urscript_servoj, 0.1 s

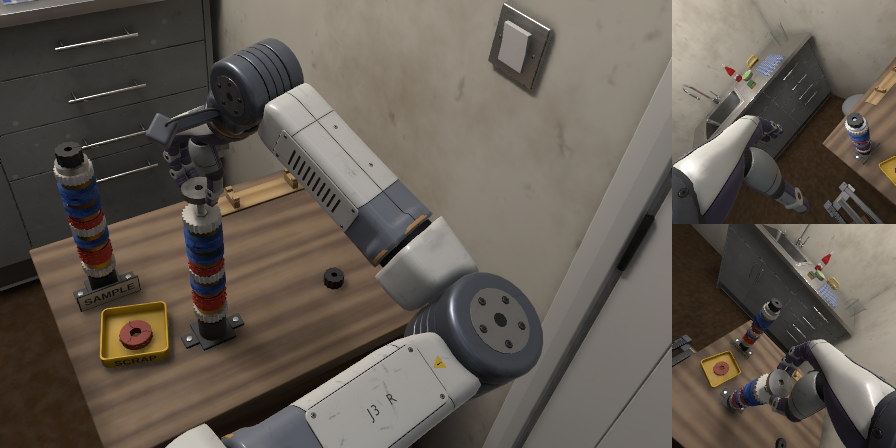R joints 73 67 -52 104 85 -76 5, 552 -319 307, 0 -1 -100, 87 49 0, 35, tips 15 22 124, 24 72 125, 6 72 125, -10 42 56, -22 42 51. L joints 101 11 -70 77 62 -97 60, 625 -8 417, 0 0 -100, -100 0 0, 96, tips 15 12 123, 21 -106 124, 4 -106 125, -13 -107 122, -28 -104 102. Torso joints 649. Base. Camera -76 -297 828, 69 -23 -68, -25 -97 7
servoj([1.2676, 1.1746, -0.9058, 1.8202, 1.4865, -1.3290, 0.0875]) # right
rq_move(162) # right
set_thumb([0.015, 0.022, 0.124]) # right
set_index([0.024, 0.072, 0.125]) # right
set_middle([0.006, 0.072, 0.125]) # right
set_ring([-0.010, 0.042, 0.056]) # right
set_little([-0.022, 0.042, 0.051]) # right
servoj([1.7655, 0.1984, -1.2225, 1.3526, 1.0814, -1.7000, 1.0443]) # left
rq_move(0) # left
set_thumb([0.015, 0.012, 0.123]) # left
set_index([0.021, -0.106, 0.124]) # left
set_middle([0.004, -0.106, 0.125]) # left
set_ring([-0.013, -0.107, 0.122]) # left
set_little([-0.028, -0.104, 0.102]) # left
set_torso([0.649])
set_base([0.000, 0.000, 0.0000])

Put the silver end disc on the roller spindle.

servoj([1.2637, 1.1776, -0.9027, 1.8156, 1.4959, -1.3236, 0.0830]) # right
rq_move(202) # right
set_thumb([0.016, 0.038, 0.120]) # right
set_index([0.022, 0.063, 0.123]) # right
set_middle([0.006, 0.064, 0.122]) # right
set_ring([-0.010, 0.042, 0.057]) # right
set_little([-0.021, 0.042, 0.051]) # right
servoj([1.7652, 0.1990, -1.2223, 1.3536, 1.0815, -1.7001, 1.0447]) # left
set_base([0.000, 0.000, -0.0004])
